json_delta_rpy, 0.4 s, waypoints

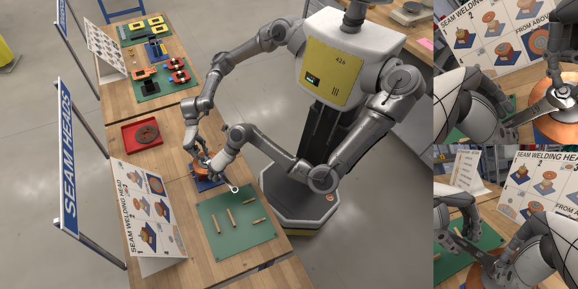R 575 -225 136, -15 57 -81, 96 26 0, 5, tips 16 34 134, 18 62 134, 7 47 72, -11 44 64. L 583 -124 125, -1 -7 -100, -100 0 1, 24, tips 15 -28 135, 24 -68 135, 6 -68 136, -11 -68 132. Base. Camera 927 370 1121, -35 -49 -80, -75 65 -7

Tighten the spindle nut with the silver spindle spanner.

{"right": {"position": {"x": -1.7, "y": 0.7, "z": -4.7}, "rotation": {"roll": -0.2, "pitch": 0.3, "yaw": -13.7}, "thumb": {"thumb_x": 0.0, "thumb_y": 3.1, "thumb_z": -0.5}, "index": {"index_x": -1.0, "index_y": 3.6, "index_z": 1.4}, "middle": {"middle_x": 0.0, "middle_y": 0.5, "middle_z": 0.7}, "ring": {"ring_x": 0.0, "ring_y": 0.5, "ring_z": 0.7}}, "left": {"position": {"x": 27.3, "y": -5.8, "z": 0.6}, "rotation": {"roll": -0.6, "pitch": -0.2, "yaw": -13.5}, "grip": 0.11, "thumb": {"thumb_x": 2.7, "thumb_y": -14.2, "thumb_z": -3.4}, "index": {"index_x": 0.0, "index_y": -0.1, "index_z": 0.0}, "middle": {"middle_x": 0.0, "middle_y": -0.1, "middle_z": 0.0}, "ring": {"ring_x": 0.0, "ring_y": 0.2, "ring_z": 0.0}}, "base": {"forward": -0.1, "left": 0.0, "turn_left": 0.0}}
